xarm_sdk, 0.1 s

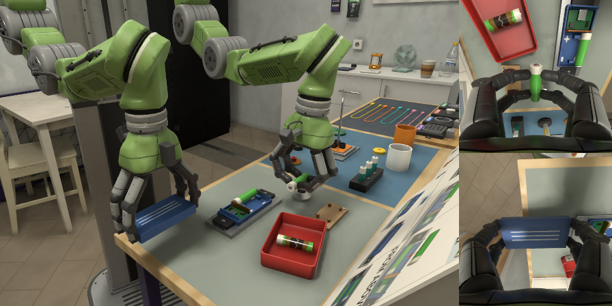R 521 -76 85, 0 0 -100, -30 95 0, 106, tips 18 -61 148, 18 60 147, -18 60 147, -18 -61 147. L 557 200 74, -6 -6 -100, -95 -29 8, 12, tips 18 14 130, 18 -14 130, -18 -14 131, -18 14 131. Base. Camera 972 -197 386, -80 46 -40, 50 86 -2
right.set_servo_cartesian([520.9, -76.4, 85.4, 179.9, 0.1, -162.6])
right.set_gripper_position(713)
right.move_thumb(18.4, -61.3, 147.8)
right.move_index(18.4, 60.4, 147.3)
right.move_middle(-18.4, 60.4, 147.3)
right.move_ring(-18.4, -60.9, 147.1)
left.set_servo_cartesian([556.8, 199.6, 73.9, 175.5, -2.5, -72.9])
left.set_gripper_position(83)
left.move_thumb(18.4, 14.2, 130.3)
left.move_index(18.4, -14.1, 130.0)
left.move_middle(-18.4, -13.9, 130.5)
left.move_ring(-18.4, 14.3, 130.6)
base.move(0.0, 0.0, 0.0)

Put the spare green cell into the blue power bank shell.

right.set_servo_cartesian([521.0, -76.5, 85.5, 179.9, 0.2, -162.6])
right.set_gripper_position(612)
right.move_thumb(18.4, -40.4, 149.0)
right.move_index(18.4, 19.1, 145.7)
right.move_middle(-18.4, 19.1, 145.8)
right.move_ring(-18.4, -14.0, 144.1)
left.set_servo_cartesian([524.8, 159.4, 67.9, 171.1, -4.3, -73.2])
left.set_gripper_position(0)
left.move_thumb(18.4, 2.2, 122.3)
left.move_index(18.4, 4.6, 118.4)
left.move_middle(-18.4, 5.9, 117.9)
left.move_ring(-18.4, -5.7, 117.9)
base.move(0.1, 0.0, 0.0)
